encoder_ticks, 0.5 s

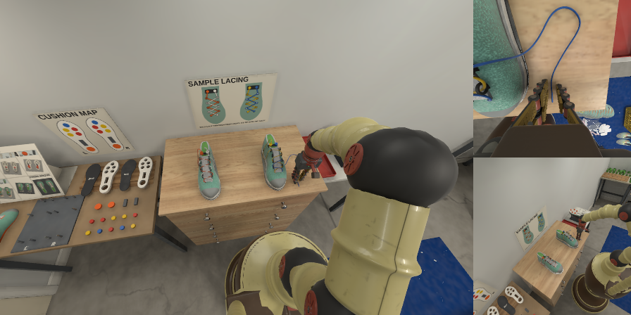R joints 26 -18 61 95 0 42 -23, 407 -179 970, 0 0 -100, -4 -100 0, 18. Torso joints 249. Camera 42 186 1730, 57 -9 -82, -16 -99 0
2344,1846,2740,3134,2049,2522,1781,18,249

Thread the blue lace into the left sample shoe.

2344,1849,2743,3133,2050,2517,1782,9,249
